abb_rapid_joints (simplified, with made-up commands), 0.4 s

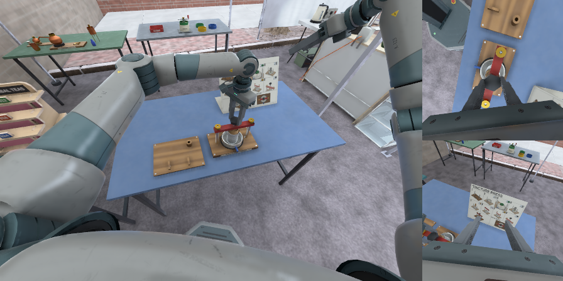R joints 79 34 -40 74 -107 83 -9, 841 -250 425, 55 45 -71, 63 -78 0, 71. L joints 88 11 -90 83 -92 90 -150, 634 -27 183, 0 0 -100, 68 73 0, 44. Torso joints 724. Base. Camera 131 10 661, 60 10 -80, 16 -99 0
T_ROB_R: MoveAbsJ [79.4,34.0,-40.2,74.0,-106.9,83.5,-9.4], v10, fine, tool0;
T_ROB_R: g_MoveTo 71.3;
T_ROB_L: MoveAbsJ [88.4,10.7,-89.8,83.3,-91.7,89.5,-150.1], v10, fine, tool0;
T_ROB_L: g_MoveTo 44.4;
Set_torso [723.5];
Set_base [0.0,0.0,0.0];

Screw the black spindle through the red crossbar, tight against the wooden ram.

T_ROB_L: MoveAbsJ [88.4,10.6,-89.8,83.1,-91.7,89.6,-150.2], v10, fine, tool0;
T_ROB_L: g_MoveTo 62.6;
